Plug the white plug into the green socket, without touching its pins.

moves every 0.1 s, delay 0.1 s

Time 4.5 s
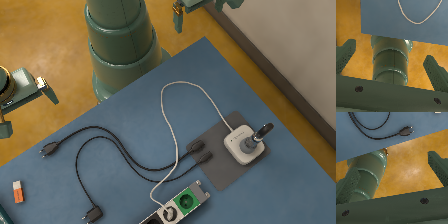C570 R426658304499600500415499448110e371587348 L522661368500600500415500448110e513619439

hold
Le510499501
Le527497503
Le538494503
Le542490501
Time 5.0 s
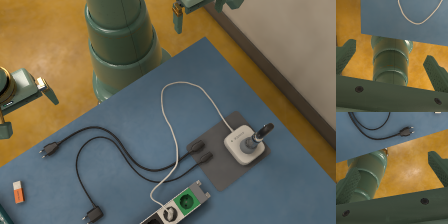C570 R426658304499600500415499448110e371587348 L522661368501600500415501448110e518619439

R500499501 Le542486499
L500499501e540482497
Le538479495
L500500501e536476492
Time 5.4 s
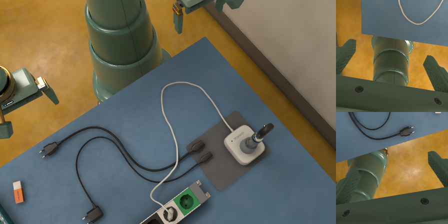C570 R426658304499600500415499448110e371587348 L522661368501600500415501448110e536613439

Le533474491
Le529472489
L500499501e525471488
Le522470487
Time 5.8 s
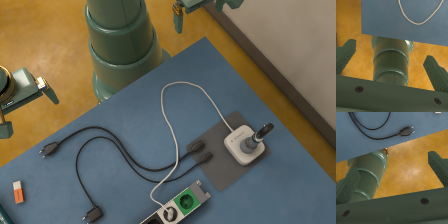C570 R426658304499600500415499448110e371587348 L522661368501600500415501448110e550602435

L501499501e514479491
hold
hold
hold
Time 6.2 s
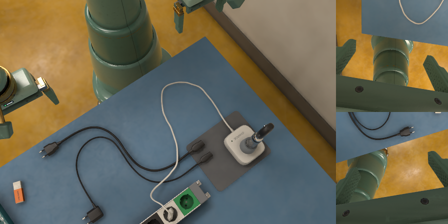C570 R426658304499600500415499448110e371587348 L522661369500600500415500448110e556594431

R500500500 L500500500
R500504500e500504500 L500504500e500504499
R500510500e500509499 L499510500e500510499
R500516501e499515499 L500516500e500516499
R500521500e500519500 L500521500e500520499
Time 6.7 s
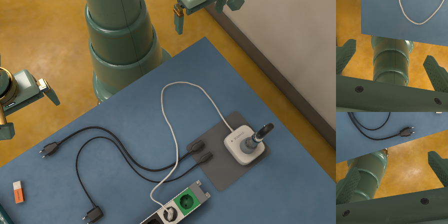C570 R426661304499600500415499448110e371589347 L522664368500600500415500448110e556596431

R500525500e501522500 L500525501e499523499
R500524500e501522500 L499524501e499523499
R500521501e500520500 L499521500e500521499
R500518501e499519499 L500518500e501519499
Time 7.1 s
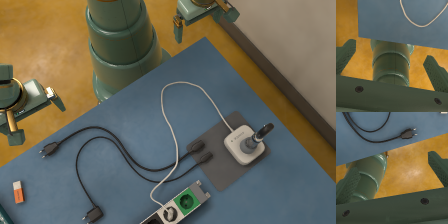C570 R426671304499600500415499448110e371598347 L522674368500600500415500448110e556605431

R499518500e499519499 L500518501e501519499
R500519500e500519499 L500519501e501520499
R500520500e500520499 L500521500e500521499
R500520500e500520499 L500520500e501520499
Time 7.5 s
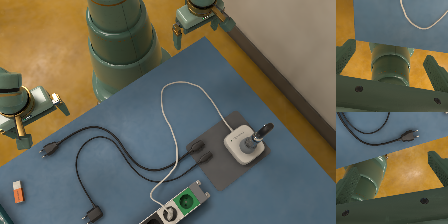C570 R426681304499600500415499448110e371609347 L522684368500600500415500448110e556616431

R500519501e499519499 L500519500e501519499
R500518501e499518499 L500518501e501519499
R500518500e499518498 L500518501e501519499
R500518500e499518498 L500518500e501519498
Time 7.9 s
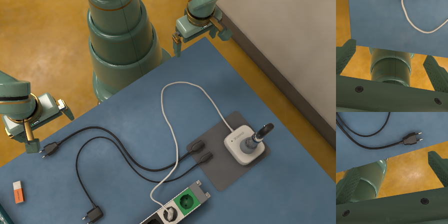C570 R426689304499600500415499448110e371616347 L522692368500600500415500448110e557623431

R500519501e499519498 L500519500e502520498
R500516500e498518498 L500516500e503519498
R500511500e497515498 L500511501e504516498
R499505500 L500505501
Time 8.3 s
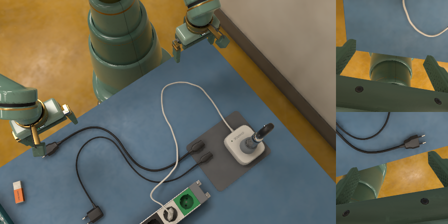C570 R426697304499600500415499448110e370624346 L522700368500600500415500448110e558631430

hold
R500500501 L500500500
hold
hold
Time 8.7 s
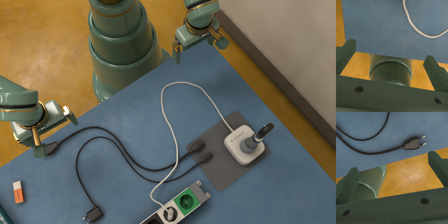C570 R426698304499600499415499448110e370625346 L522701368500600500415500448110e559633430

hold
R500499501
L500499501
R500499500e499502499 Le502502498
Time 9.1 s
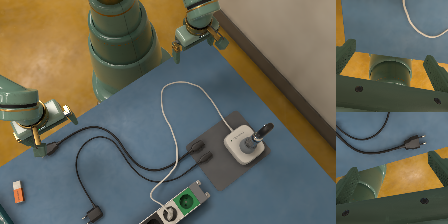C570 R426698304499600500415499448110e370625346 L522701368500600500415500448110e559633430

Re498504498 Le503504498
Re497504498 Le503505498
Re497504498 Le503505498
Re497506498 L500499500e504506497
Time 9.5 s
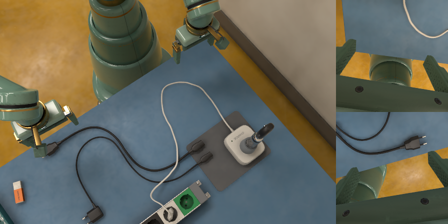C570 R426698304499600499415499448110e369627345 L522701368500600500415500448110e560635429

Re497507498 L500499500e505506497
Re497507497 Le505507497
Re496507497 Le505508496
Re496508497 Le506509496
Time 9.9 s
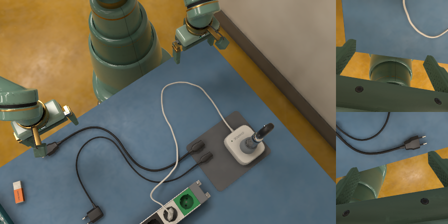C570 R426698304499600499415499448110e367629344 L522701368500600500415500448110e562638428

Re496509496 Le507509495
R500499500e496510496 Le507509494
Re496511496 Le507510494
Re497511496 L500499500e507510494
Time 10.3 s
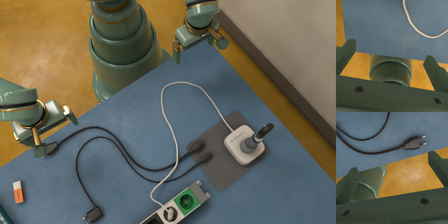C570 R426698304499600499415499448110e365633342 L522701368500600499415500448110e565642427

Re497510496 Le507509493
Re497510496 Le507508493
Re497510496 Le507508493
Re498511496 Le507508493
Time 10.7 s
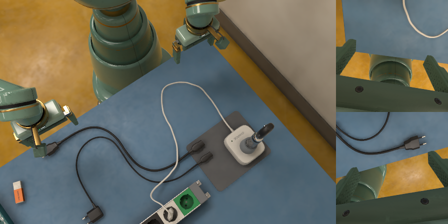C570 R426698304499600499415499448110e364638341 L522701368500600499415500448110e568646424

Re498511496 Le507507492
Re498511496 Le507507492
Re498511496 Le507507492
Re498511495 Le507507492
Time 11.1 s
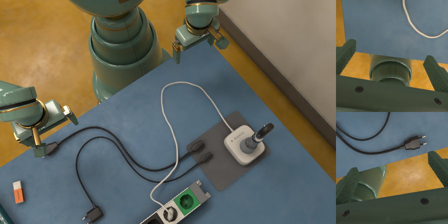C570 R426698304499600499415499448110e363643339 L522701368500600499415500448110e572649421

Re499512495 Le507506491
Re499512495 L500500501501500500500e507506491
Re499512495 Le506506491
Re499512495 Le506506491
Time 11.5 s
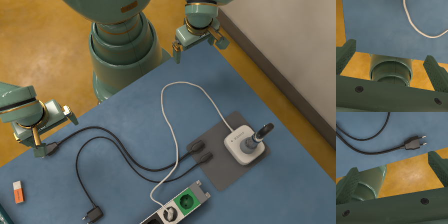C570 R426698304499600499415499448110e362648337 L522701368500600500415500448110e575652418

Re500513495 Le506505491
Re500513495 L500500500e506505491
Re500513495 Le505505491
Re501512495 Le505505492
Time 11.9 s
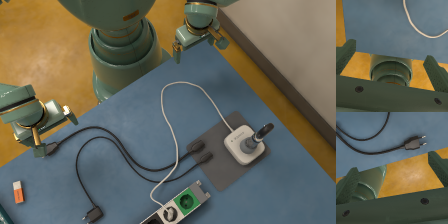C570 R426698304500600499415499448110e361653335 L522701368500600500415500448110e578654414

R500500501e501510496 Le504503494
Re501509496 Le503503495
R499501501e501508497 Le503503495
Re501507497 L500501500e503502496
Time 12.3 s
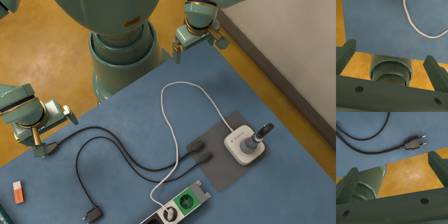C570 R426698304500600499415499448110e361659333 L522701368500600500415500448110e580656411

Re501506497 Le502502496
R500500500
Re501503498 Le501502498
hold
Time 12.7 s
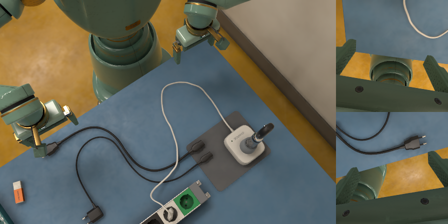C570 R426698304500600499415499448110e362660332 L522701368500600500415500448110e581657409

hold
hold
L500501501
hold
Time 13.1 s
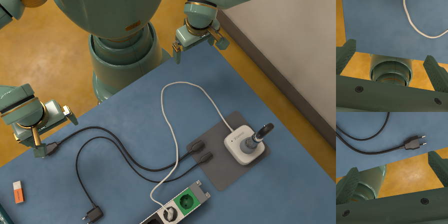C570 R426698304499600499415499448110e362661332 L522701368500600500415500448110e581657409

hold
hold
R511502495498503500495
R524504489494506499485
R537505483491508498500
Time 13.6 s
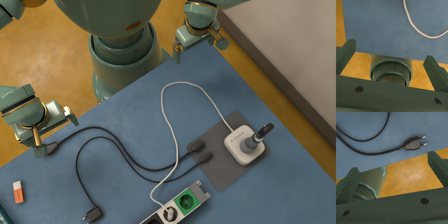C570 R429699302500600497413498451095e366663329 L522701368500600500415500448110e581657409

R544506479489510498491
R548506477487511497500
R549507477487511497490
R549506478487511497500e546517484
